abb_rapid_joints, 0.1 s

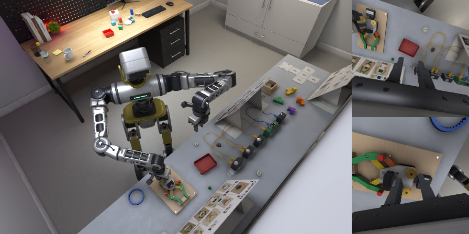R joints 77 7 -93 71 -101 82 100, 475 16 72, 0 0 -100, -56 -83 0, 36. L joints 118 61 -92 112 112 -106 -93, 370 260 347, 0 0 -100, -54 84 0, 31. Torso joints 439. Base. Camera 1029 25 1303, -62 11 -78, 24 97 -5
T_ROB_R: MoveAbsJ [76.9,6.6,-92.5,71.5,-101.1,81.9,99.9], vmax, fine, tool0;
T_ROB_R: g_MoveTo 35.8;
T_ROB_L: MoveAbsJ [118.4,60.7,-91.7,111.8,112.2,-106.0,-93.3], vmax, fine, tool0;
T_ROB_L: g_MoveTo 31.1;
Set_torso [438.7];
Set_base [0.0,0.0,0.0];

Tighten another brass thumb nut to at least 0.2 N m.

T_ROB_R: MoveAbsJ [77.2,7.6,-92.8,71.4,-100.6,81.5,91.9], vmax, fine, tool0;
Set_base [-0.1,0.0,0.0];
